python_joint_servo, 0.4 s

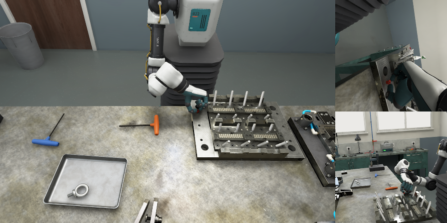R joints 25 3 107 -127 104 80, 453 -19 32, 50 23 -84, -38 93 3, 2, tips 17 34 107, 19 57 108, 6 43 69, -10 41 61, -22 40 56. Torso joints 272. Camera 1022 -208 686, -66 6 -75, 5 100 5
arm.servo_j([0.435, 0.049, 1.866, -2.220, 1.811, 1.405])
arm.gripper.move(0.002)
arm.move_thumb(0.017, 0.034, 0.107)
arm.move_index(0.019, 0.057, 0.108)
arm.move_middle(0.006, 0.043, 0.069)
arm.move_ring(-0.010, 0.041, 0.061)
arm.move_little(-0.022, 0.040, 0.056)
torso.move(0.272)

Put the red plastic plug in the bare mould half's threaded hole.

arm.servo_j([0.440, 0.046, 1.866, -2.223, 1.813, 1.406])
arm.gripper.move(0.000)
arm.move_thumb(0.018, 0.036, 0.106)
arm.move_index(0.019, 0.055, 0.107)
arm.move_little(-0.021, 0.040, 0.055)
